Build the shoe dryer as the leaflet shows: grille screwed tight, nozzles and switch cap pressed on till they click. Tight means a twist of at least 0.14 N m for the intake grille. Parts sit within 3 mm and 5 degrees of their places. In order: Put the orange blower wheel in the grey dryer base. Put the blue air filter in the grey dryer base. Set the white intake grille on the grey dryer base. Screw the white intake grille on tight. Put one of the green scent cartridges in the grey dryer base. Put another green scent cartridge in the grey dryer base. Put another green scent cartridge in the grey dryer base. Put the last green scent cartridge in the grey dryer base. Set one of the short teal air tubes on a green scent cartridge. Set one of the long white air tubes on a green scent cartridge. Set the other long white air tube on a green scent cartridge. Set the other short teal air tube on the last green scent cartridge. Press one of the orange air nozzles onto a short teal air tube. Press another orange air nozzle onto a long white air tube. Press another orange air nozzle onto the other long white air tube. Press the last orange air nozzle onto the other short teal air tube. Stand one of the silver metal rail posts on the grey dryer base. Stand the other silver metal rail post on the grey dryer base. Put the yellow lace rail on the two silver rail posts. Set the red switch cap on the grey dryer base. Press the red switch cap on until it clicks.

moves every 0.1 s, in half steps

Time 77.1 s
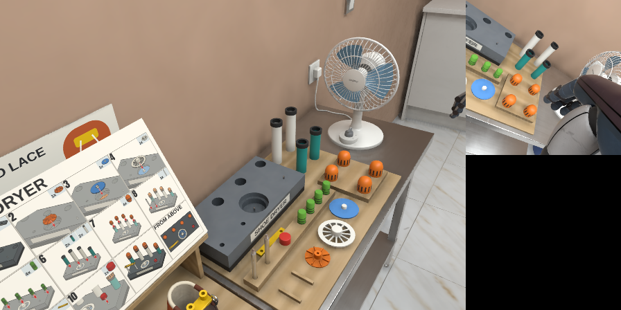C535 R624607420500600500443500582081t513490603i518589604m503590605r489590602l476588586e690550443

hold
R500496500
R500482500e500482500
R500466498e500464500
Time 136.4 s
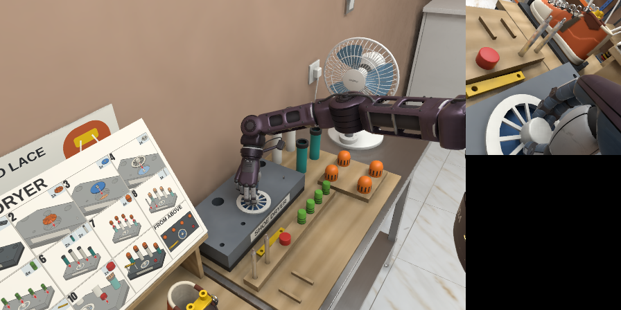C535 R502676448501600498469498405022t513523604i521557604m505557604r492534551l482534546e565613449

R499498496502546498500r500500498l500500498e548482539
R499498496502580498500r500500498l500500498
R501498496500596500500
R500498498502592500500m500486495r500501498l500501498e552456537
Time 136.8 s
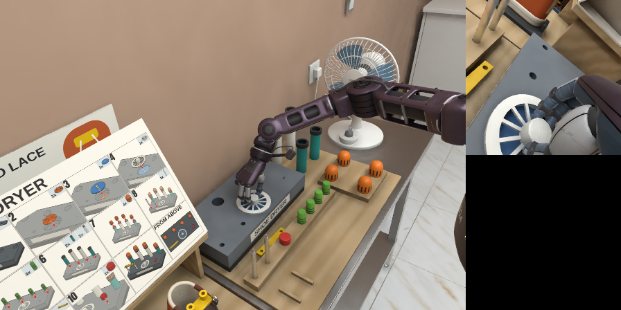C535 R502676447502600499427500431021t513522604i521556604m504557604r492534549l482534544e577608459

R499498496500572500500
R499498496500554500500
R499498496500544500500
R500498498500544498500r500501499e479448495
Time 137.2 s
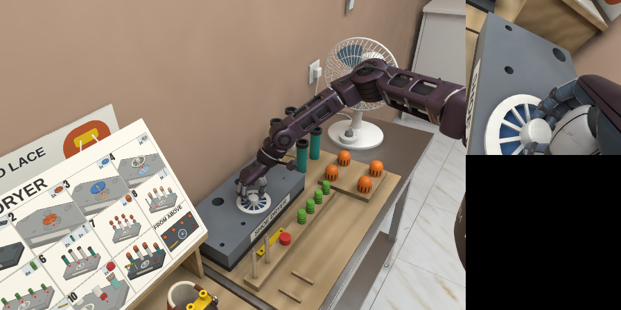C535 R502676447501600498404501473021t512522604i521556604m504557604r492535548l482535543e580598462

R500498498500542498500e476452489
R501498496500542498500e489480496
R501498496500542498500
R500498498500544500500
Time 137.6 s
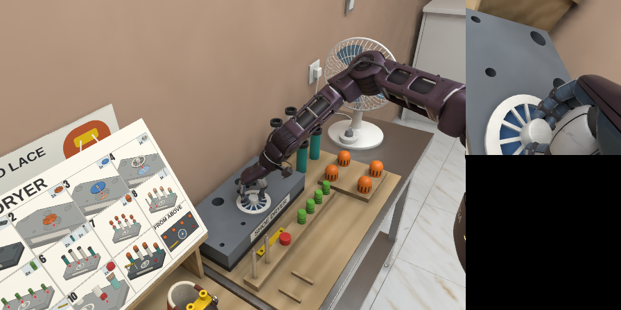C535 R502676447502600498400502503021t512522604i521556604m504557605r492535547l482535543e578593461

R500498498500544500500
R500498498502554498500
R500498498502576498500e491540493
R500498498502594498500
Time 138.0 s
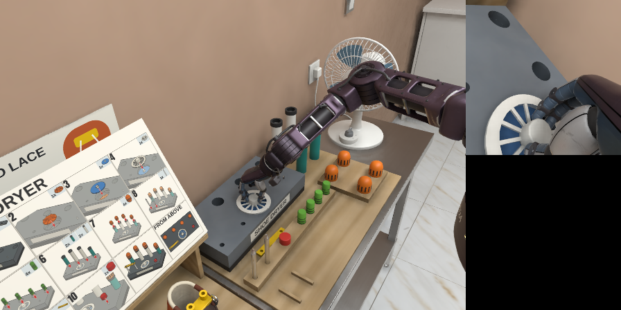C535 R502676447501600498413502549021t511522604i521556604m504557605r492535547l482535543e578599461

R500498498502602498500e451518471
R502498498501604496500e433498459
R502498500501602496500t510532485r499501499e421480447
R502498500501584496500i496486495m500484493e434472449
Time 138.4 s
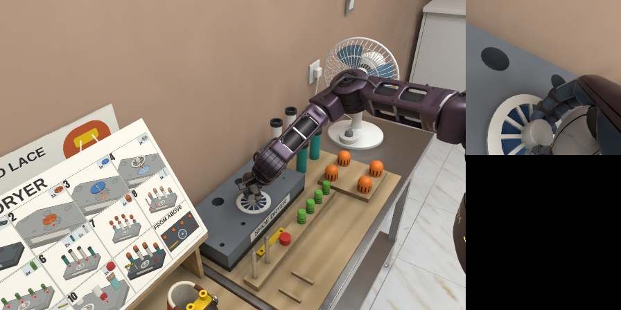C535 R501676447501600497468503595020t505523603i521554604m505558605r491536547l482535543e565600453

R504496499502546498500t515532485
hold
Rt519532486
Rt520532485m499483493
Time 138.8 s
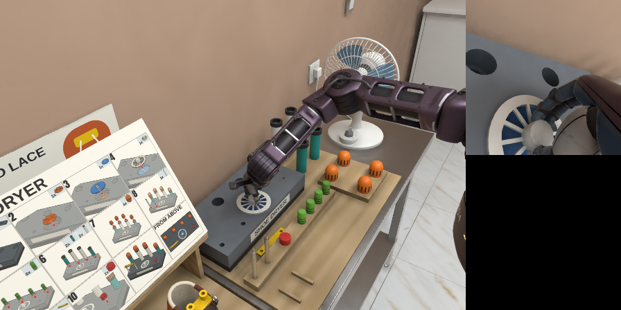C535 R501676447501600498479502598020t503524603i521554604m505558605r491536547l482535543e561598449

Rt512519495i498493498m500490497
Rt501502500i500499500m500499500
Rt500498500i500502500m500502500
Rt500496500i500504500m499504500
Rt502492500i499506500m500506500r500500501l500500501
Rt506493501i499507500m500504500r500499503l500499503
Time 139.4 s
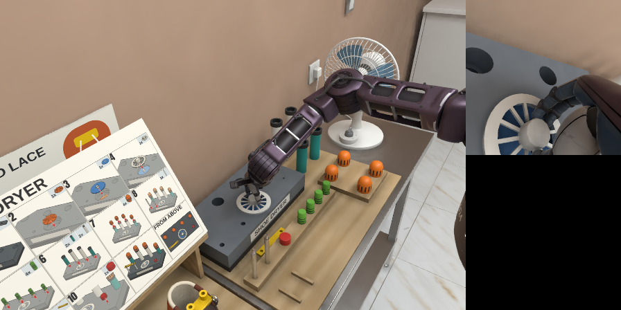C535 R502676447501600498480503598029t503519603i521559605m505562605r491536547l482535543e561598449

Rt507496501i499506501m500501500
Rt506500501i499501501m500499500r500498505l501499504
Rt504501500r500500503l500500503
Rt503501500r500500503
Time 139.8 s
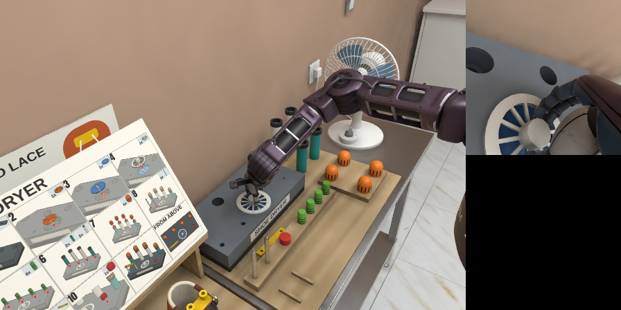C535 R502676447502600498480503598035t511516604i520563606m505563605r491534552l482533547e561598449

Rr500500502l500500501
Rl500500501
R502488498r500500502e498490500
R502468498l501500501e498468502
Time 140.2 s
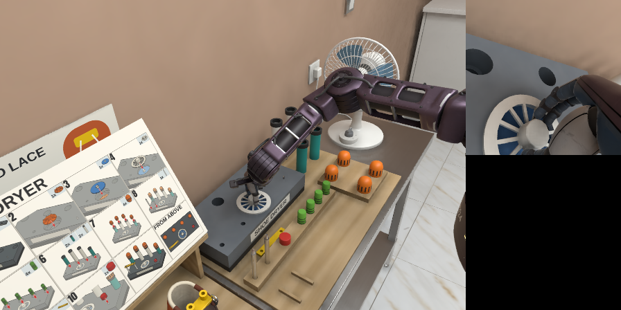C535 R502674447502600498480503598034t512516604i520562606m505563605r491534554l481534549e561597449

R507458495500492500500t500499500i500501500m500501500r500500501e509456507
R519464493500478500500r500499501
R531478489500468500500
R535492489500464500500i500501500l500499501
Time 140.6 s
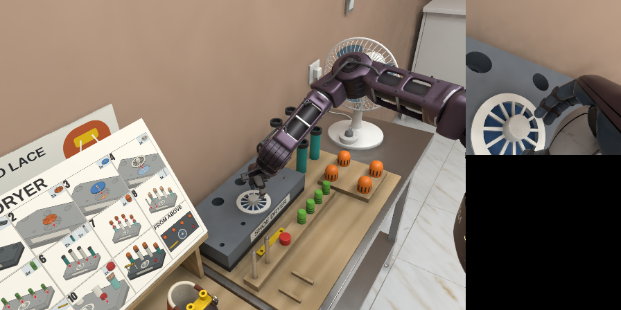C535 R506668446502600498463502593036t512515604i520563606m505564605r491534556l482533549e565590453

R532502487500464502500
R532504487500464502500
R532504487500462500500e540492524
R534504487500462500500e544502526
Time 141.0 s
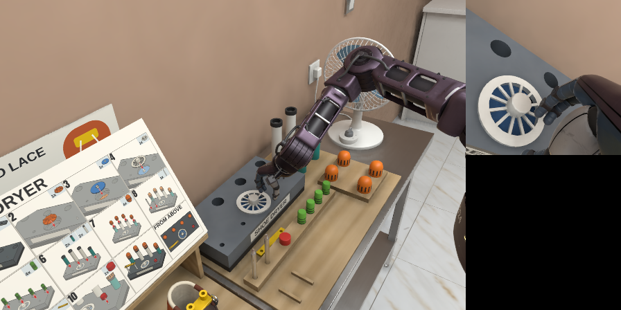C535 R512669444501600499441502581036t512515604i520564606m505564605r491533556l482532550e574589458

R534504487500464500500e555522530
R534504487500462500500e559528530
R533506489500462500500e558524526
R532504487500462502500e558522522
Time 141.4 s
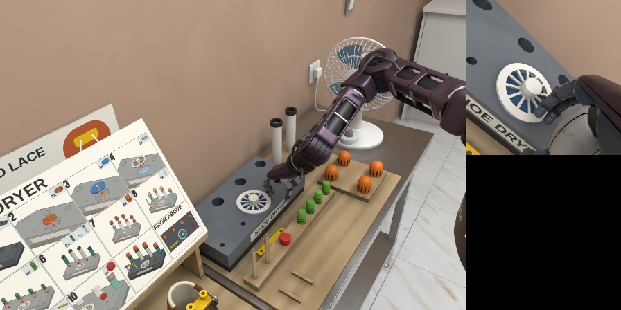C535 R521670442501600499419502558036t512515604i520564606m505564605r491533556l482532550e585593464

R534506487500464502500
R533504489500464502500
R532504487500462500500e554510512
R532504487500462500500e554514510
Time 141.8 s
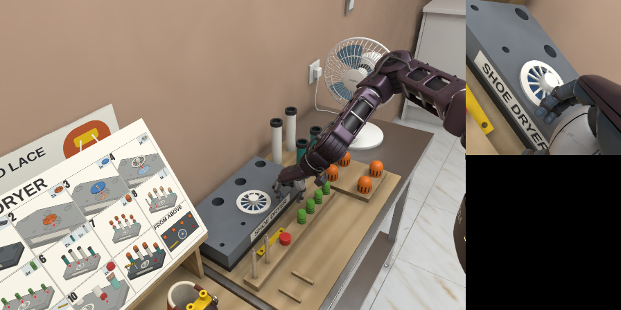C535 R528671439501600500406501533036t512515604i520564606m505564605r491533556l482532550e597596468

R533506489500464500500e550506509
R533508489500464500500
R529512490500468500500
R521520491498478500500e524514500
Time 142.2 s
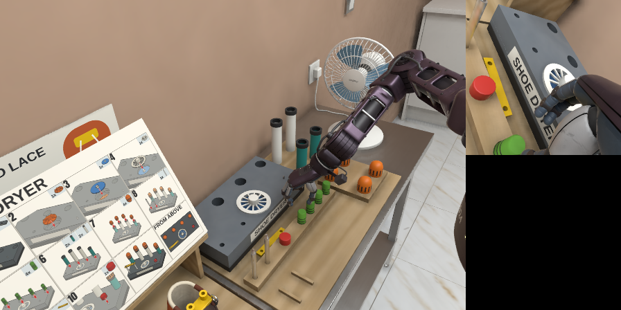C535 R534674437500600500400500509036t512515604i520564606m505564605r491533556l482532550e606597469

R511522494498488500500
R504512497500494500500
R502502498
hold
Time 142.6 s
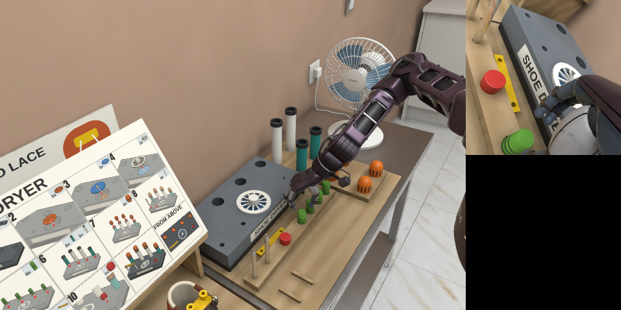C535 R535676437500600500400500505036t512515604i520564606m505564605r491533556l482532550e607599469

hold
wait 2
R498502498
hold
hold
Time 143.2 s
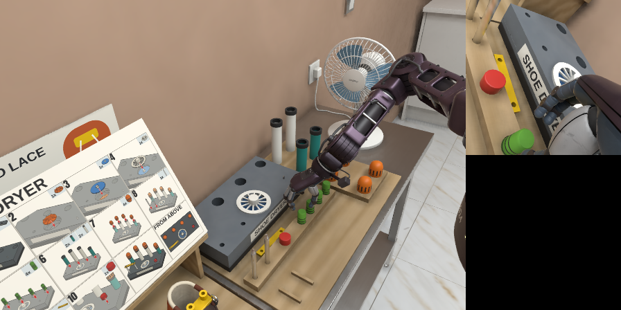C535 R535676437500600500400500505036t512515604i520564606m505564605r491533556l482532550e607599469

hold
R500512498500500502500
R500524498t500504500i500496500m500496500
R500528498t501504500i500497500m500498500r500500499
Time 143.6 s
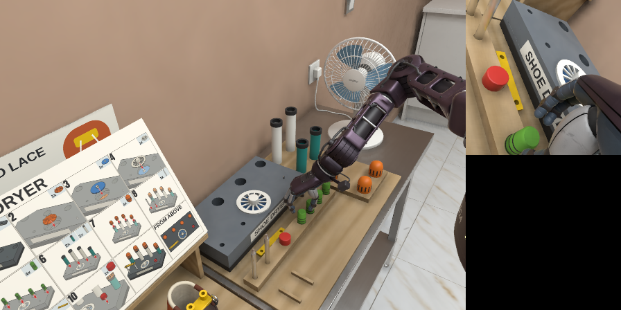C535 R535680437500600500400500505033t512517604i520562606m505562605r491533556l482532550e606601469

R500524498t500503500i500497500m500497500r500501500
R502514498t500504499i500497499m500498499r500500499
Rt500499500i500499500m500499500r501500500
Rt500504499i500497499m500498499r500500499l500500499
Rt500502501i500496501m500496501r500500501l501500500
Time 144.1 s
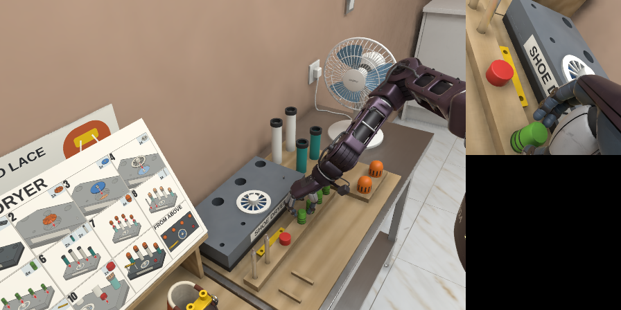C535 R535682437500600500400500505028t513519604i520559605m505560605r492534555l482532550e605602469

Ri500495500
Rt500502501i500496500m500496501
Rt500504500i500494500m500494500
Rt500500499i500499500m500494500
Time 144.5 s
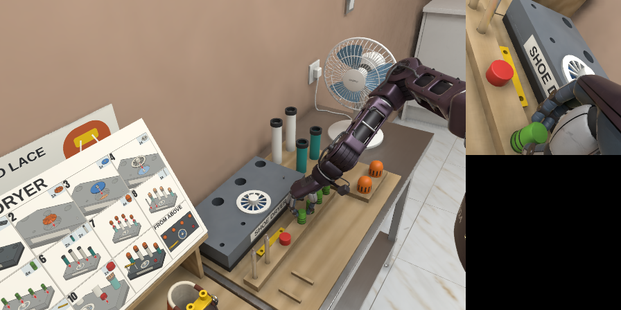C535 R535682437500600500400500505020t513522605i520554606m505555606r492534556l483532550e605602469

Rt500501500i500499500m500498500
R500500498t501508498i499497498m500498498r500500499l500500499
Rt501515497i499494498m500496497r500500497l500500498
Rt501513497
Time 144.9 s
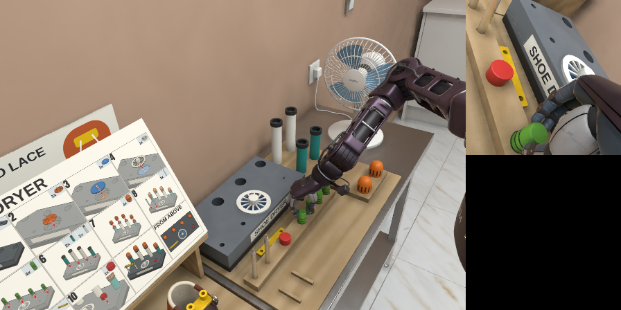C535 R535682437500600500400500505018t513522604i520553605m505553605r492534555l482532549e605602469

Rl501500498
Rm499495498r500500498l501500498
Rr500500498
Rt501512497i499493498m500494498r500500498l500500498
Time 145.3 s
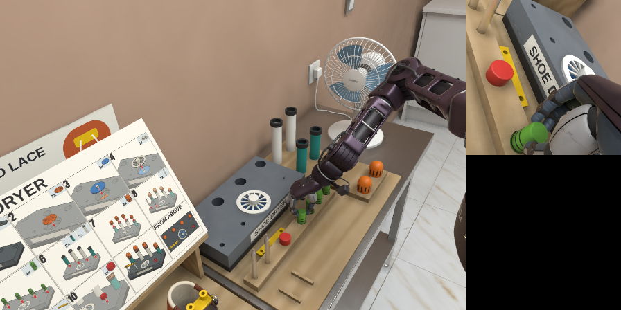C535 R535682437500600500400500505018t513523604i520553605m505553605r492533552l483533547e605602469

R500496498r500500498l500500498
R500478498r500500498
R496456499t501513496r500500498l500501498
R479440495r500501498
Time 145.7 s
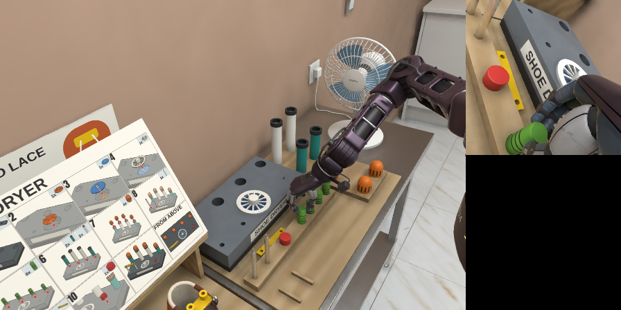C535 R535678437499600500400499505018t513523604i520553605m506553605r492533550l482533545e607600469

R456434492500502500500
R428438490t501514496r500501499l500501499
R407446489500504500500i499493498m499493497r500501499
R395460489
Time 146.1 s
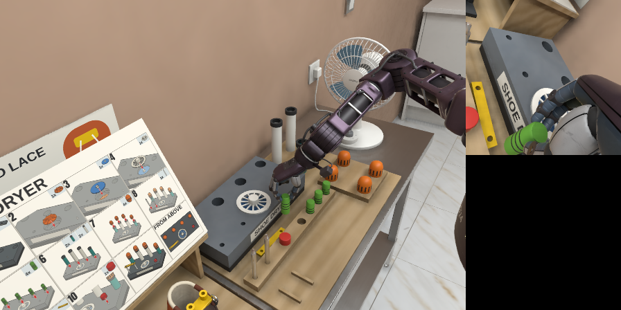C535 R520665436500600500400500507017t513523604i520553605m506553605r492534548l482534543e597595468

R395472487502504500500i499492498l500501499
R393482487502504500500t501515496r499501499e401478462
R389488486500504500500e398480452
R389492486500504502500e405494447
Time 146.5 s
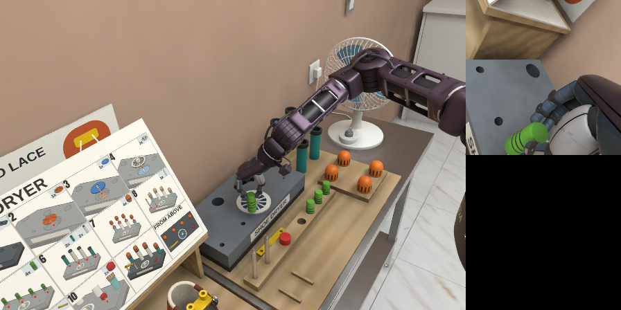C535 R497661433501600500400501510017t512523604i521553605m505553605r491536547l482535543e576591460

R387494488500504502500e413506442
R389496488502504502500e418512435
R391496488502504502500e416522425
R391496490502506502500e419530413
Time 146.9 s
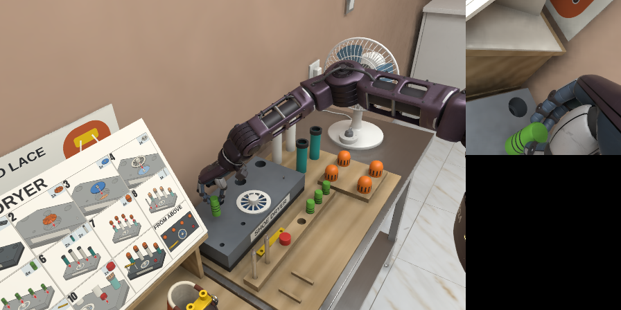C535 R473659431501600500401501512017t512523604i521553605m505553605r491536547l482535542e557593445

R402504490
R438520493
R477532497
R496524501
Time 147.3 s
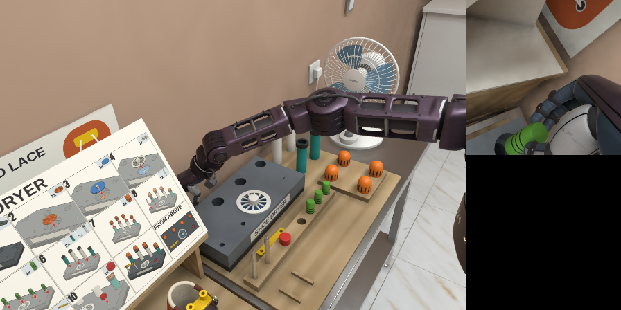C535 R458663429501600500401501514017t512523604i521553605m505553605r491536547l482535542e546601430

hold
R502500498500502502500
hold
hold
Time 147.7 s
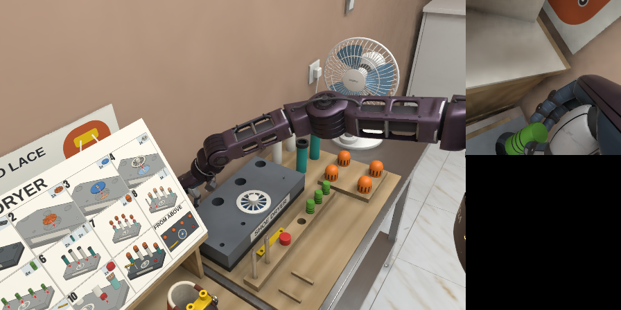C535 R458664429500600500401500515017t512523604i521553605m505553605r491536547l482535542e546602430

Rt503515495i498492497r500501500
hold
hold
hold
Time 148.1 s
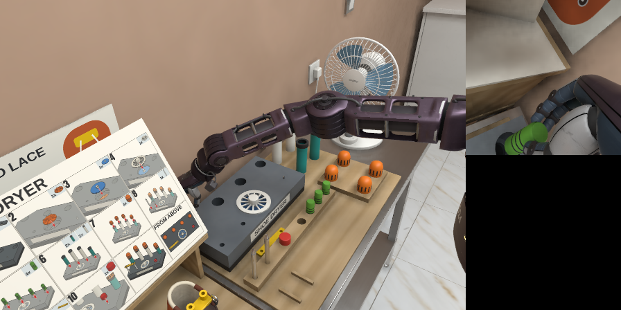C535 R458664429500600500401500515017t513523604i520553605m505553605r491536547l482535542e546602430

hold
R506514497498500502500
R506532497496500503500
R504540497t501515496m500494498
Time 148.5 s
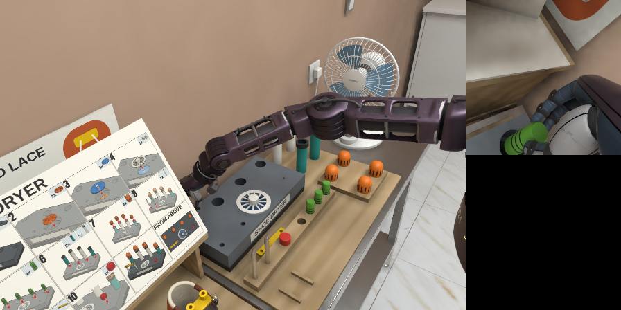C535 R459668429499600499401499515017t513524604i520553605m505553605r491536547l482535542e547605430

R501540496
R501530496
R502520498
R504516497
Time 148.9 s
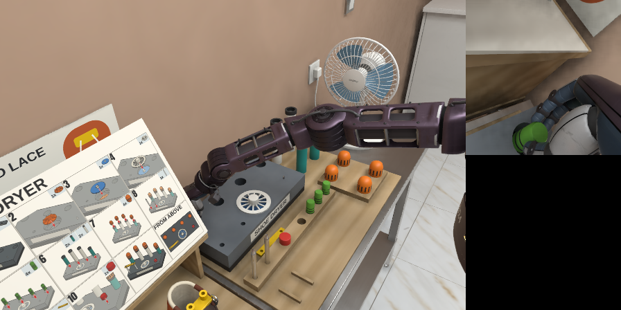C535 R459675429499600498401499515017t513523604i520553605m505553605r491536547l482535542e546610427

R502516498
R502512498
hold
hold
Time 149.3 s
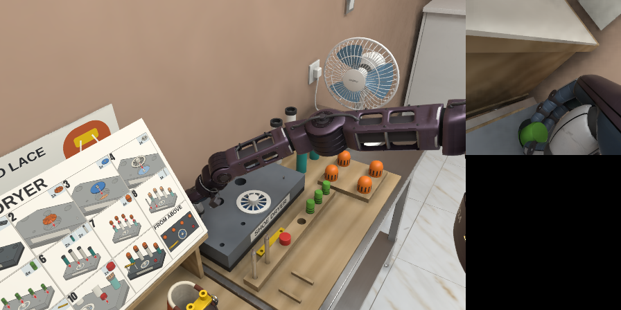C535 R459677429499600498401499515017t513523604i520553605m505553605r491536547l482535542e546612426

hold
Rt500507498i499496499m500497499
Rt499500500i500499500m500499500
Rt500498500i500502500m500502500
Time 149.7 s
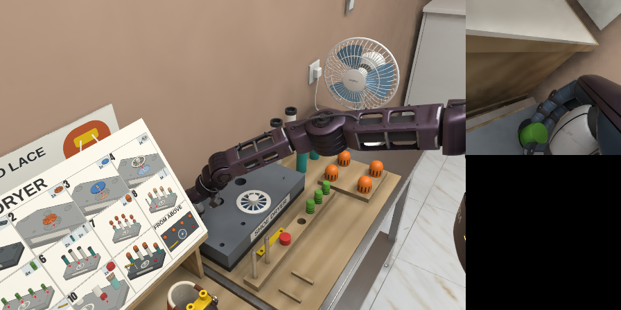C535 R459677429499600498401499515019t513522604i520554605m505554605r491536547l482535542e546612426

Rt500496500i500504500m500504500
Rt500495500i500507500m500507500r500500501l500500501
Rm500506500r500498505l500498504
Rt500499500r500499503l500499503
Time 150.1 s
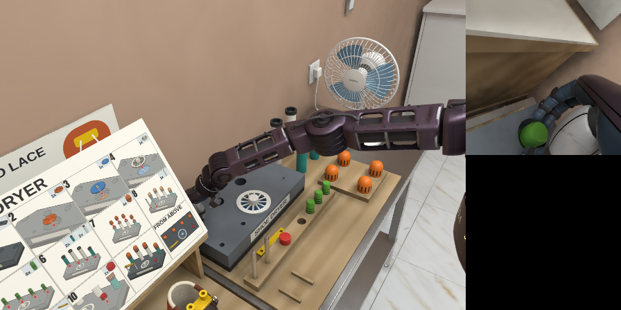C535 R459677429499600498401499515031t512517605i520560605m505561605r491535550l482534545e546612426

Rm500501500r500498505l501498505
Rr500499504
Rr500499504l501499503
hold
Rl500500501
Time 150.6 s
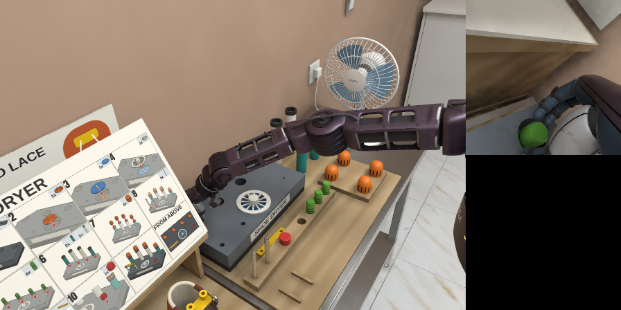C535 R459677429499600498401499515030t512518604i520561606m505561605r492534555l482532549e546612426

R502486498
R504464497
R523456503t500497500i500503500m500503500e519448548
R560466511e542436581
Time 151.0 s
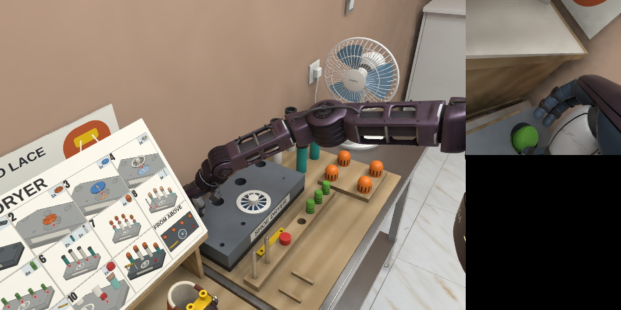C535 R460672429498600499401499515031t512518604i520562606m505561606r491534555l482532550e548606431

R592480519e565442596
R606490519
R612498518500502498500
R612500518
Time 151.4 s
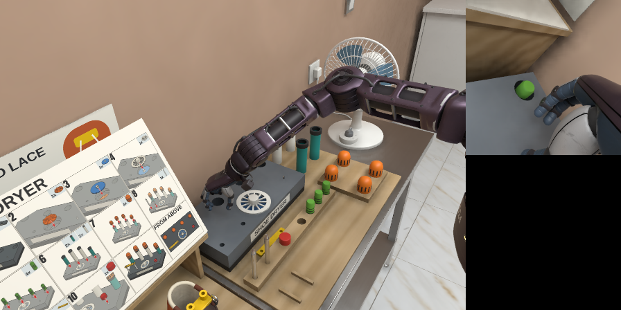C535 R481669434498600499401498516036t512515604i520564606m505564606r491534555l482532550e563596451

R612500518
R612500520500500498500
R612502520e590496546
R610504520502502498500e595498539
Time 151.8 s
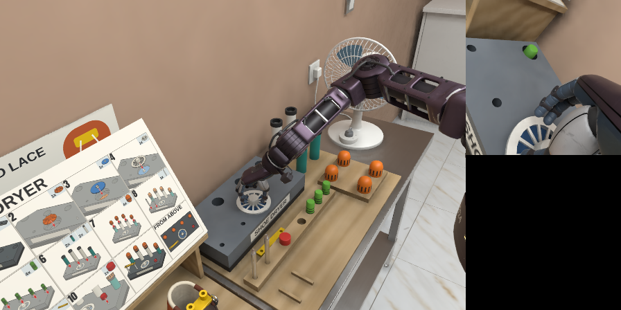C535 R505669439498600499401499516036t512515604i520564606m505564606r491534555l482532550e583596463

R610506520e598502532
R612510520
R610512520500500498500
R606512521499502496500
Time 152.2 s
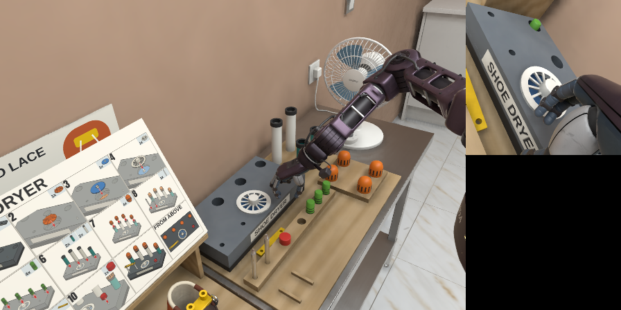C535 R529671444499600500402499517036t512515604i520564606m505564606r491534555l482533550e605597469

R591516517
R560526509
R529524504
R508514501
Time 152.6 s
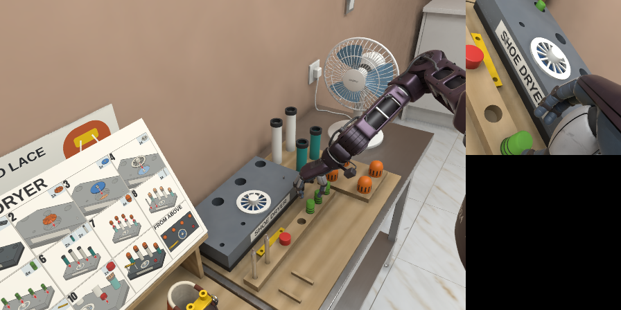C535 R543675447500600500402500518036t512515604i520564606m505564606r491534555l482532550e618599469

hold
hold
hold
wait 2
R498500498
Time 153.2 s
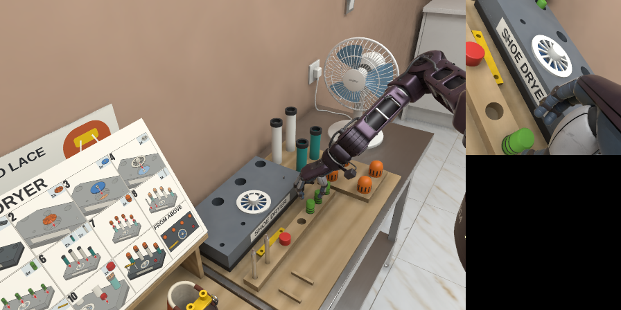C535 R543676447500600500402500518036t512515604i520564606m505564606r491534555l482532550e618599469

hold
hold
hold
R499512496502500502500
R499524496t500501500i500498500m500498500
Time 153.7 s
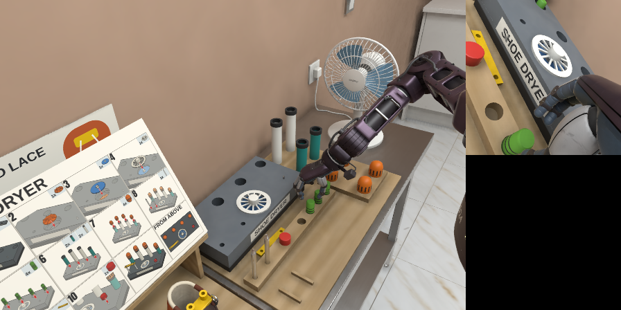C535 R543676447500600500402500518036t512515604i520564606m505564606r491534555l482533550e618599469

R498528498t501506499i499497499m500497499
R500524498t500504500i500496500m500496500
R500514498t500505499m500498499
R500504498t500500501m500499500
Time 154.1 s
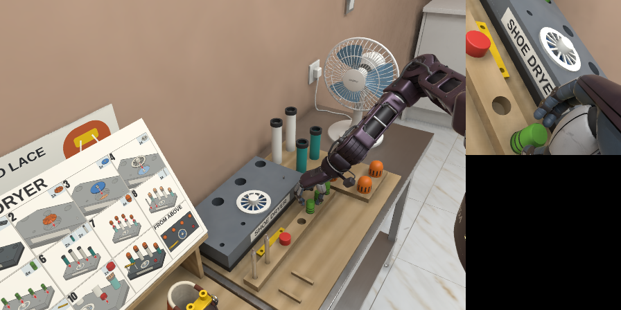C535 R543682447500600501402499518028t513520604i520560605m505560605r491534555l482533550e615601469

Rt500504499i500498499m500498499
Rt500502501i500495500m500496501
Rt500504500i500495500
Rm500496500
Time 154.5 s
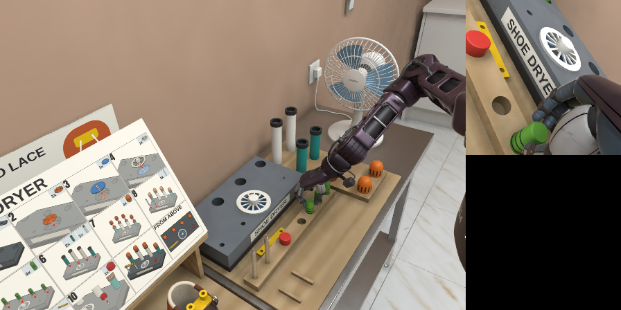C535 R543682447499600501402499518022t513522604i520556605m505557605r491534555l482532550e615601469

Rt500504500i500495500m500494500
R500500498t500499500i500499500
Rt500503499i499499499m500499499
Rt501510497i499497499m500498498r500500499l500501499
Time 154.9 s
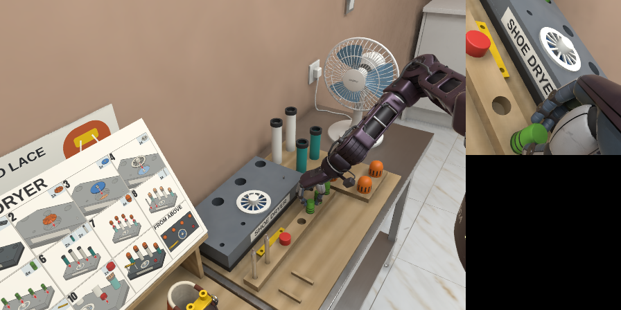C535 R543682447499600501402499518020t513521605i520554605m505554606r491534555l482532550e615601469

Rt501517495i499494498m500496497r500500497l501500498
Ri499493498m500494498
Ri499492497m500493497l501500498
Ri499492498r500500498l500500498
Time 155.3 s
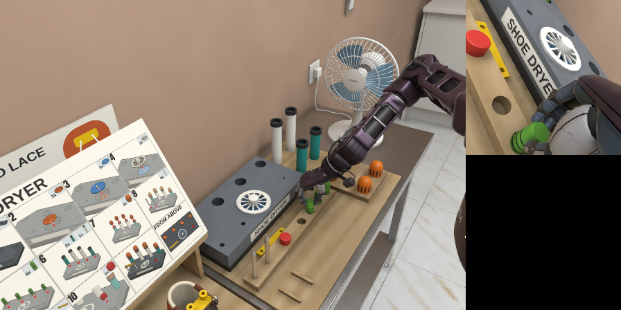C535 R543682447500600501402499518017t513525604i520554605m505555605r492534552l483533547e615601469

Rr500500498
Rr500500498l500500498
R500496498
R500480498r500500498l500501498
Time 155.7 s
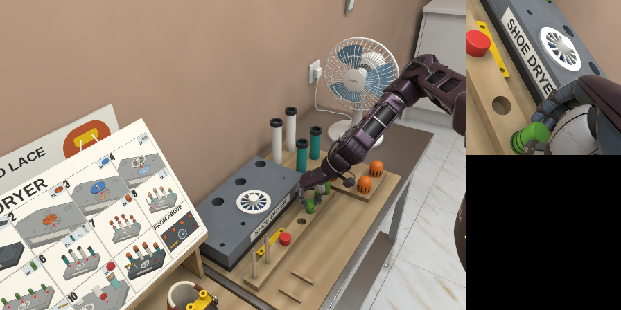C535 R543682447500600501402499518017t513524604i520554605m505555605r492534550l482533545e615601469

R498460498
R486444500
R470436500500502500500r500501499l500501499
R441438500500506500500
